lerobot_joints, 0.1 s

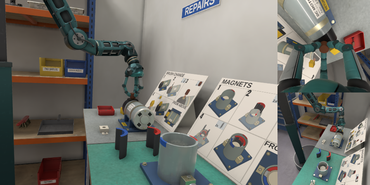R joints 28 23 71 -39 -85 -102, 442 -270 139, 1 0 -100, 27 96 1, 20, tips 0 -17 151, 16 10 151, -17 10 151. Torso joints 830. Base. Camera -402 -761 296, 87 47 -15, 49 -87 7
{"j1.pos": 28.0, "j2.pos": 23.3, "j3.pos": 71.1, "j4.pos": -38.7, "j5.pos": -85.3, "j6.pos": -102.3, "grip.pos": 14, "thumb_x.pos": 0.0, "thumb_y.pos": -17.3, "thumb_z.pos": 150.8, "index_x.pos": 16.5, "index_y.pos": 9.5, "index_z.pos": 150.8, "middle_x.pos": -16.5, "middle_y.pos": 9.5, "middle_z.pos": 150.8, "t1.pos": 829.9, "forward.pos": 0.0, "left.pos": 0.0, "turn_left.pos": 0.0}

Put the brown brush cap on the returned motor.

{"j1.pos": 28.0, "j2.pos": 31.4, "j3.pos": 57.0, "j4.pos": -38.5, "j5.pos": -99.1, "j6.pos": -76.6, "grip.pos": 15, "thumb_x.pos": 0.0, "thumb_y.pos": 13.3, "thumb_z.pos": 130.9, "index_x.pos": -19.8, "index_y.pos": -11.5, "index_z.pos": 120.2, "middle_x.pos": 20.0, "middle_y.pos": -11.6, "middle_z.pos": 119.9, "t1.pos": 829.7, "forward.pos": 0.0, "left.pos": 0.0, "turn_left.pos": 0.0}
